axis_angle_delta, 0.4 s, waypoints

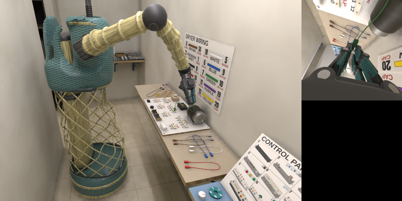R 739 -351 1056, 16 -68 -72, 97 23 0, 11. Base. Camera 441 -1426 1589, 3 89 -45, 100 -2 3

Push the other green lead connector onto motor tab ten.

position: -2.1 1.9 -10.4; rotation: -0.95 -0.29 0.10 5.7; gripper: 0.9
base: 0.0 0.0 0.0
